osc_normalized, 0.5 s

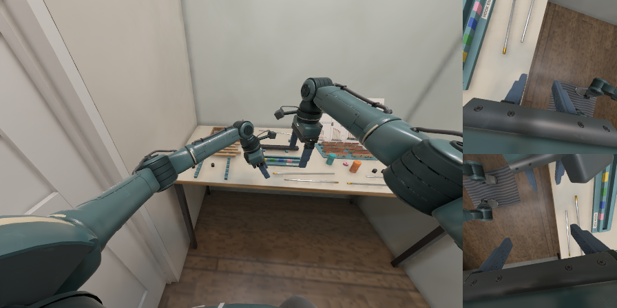R 610 -23 1006, -1 0 -100, 96 30 0, 110. L 617 75 892, 15 -47 -87, -95 -32 1, 48. Base. Head 21 34. Camera 112 32 1305, 77 30 -56, 36 -93 0

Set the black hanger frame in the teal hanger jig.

[0.000, 0.000, 0.000, 0.000, 0.000, 0.000, -1.00, 0.000, 0.000, 0.000, 0.000, 0.000, 0.000, 0.13, 0.335, 0.017, -0.003, 0.000, 0.000]
